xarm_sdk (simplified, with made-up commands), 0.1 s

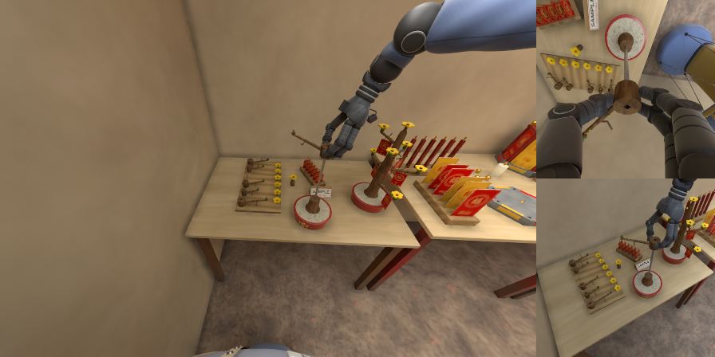R 694 -182 387, -8 41 -91, -99 -12 3, 35, tips 0 -29 176, 15 30 178, -15 28 178. Base. Head 3 41. Camera 140 -2 721, 75 4 -66, 5 -100 0
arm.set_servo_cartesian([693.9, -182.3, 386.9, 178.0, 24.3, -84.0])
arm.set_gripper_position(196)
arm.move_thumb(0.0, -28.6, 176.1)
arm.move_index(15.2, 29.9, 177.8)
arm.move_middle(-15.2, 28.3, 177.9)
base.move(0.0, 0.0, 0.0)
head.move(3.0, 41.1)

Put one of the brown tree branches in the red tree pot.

arm.set_servo_cartesian([693.4, -182.2, 366.8, 178.0, 24.3, -84.0])
arm.set_gripper_position(116)
arm.move_thumb(0.0, -14.9, 172.1)
arm.move_index(15.2, 18.4, 174.7)
arm.move_middle(-15.2, 18.9, 175.0)
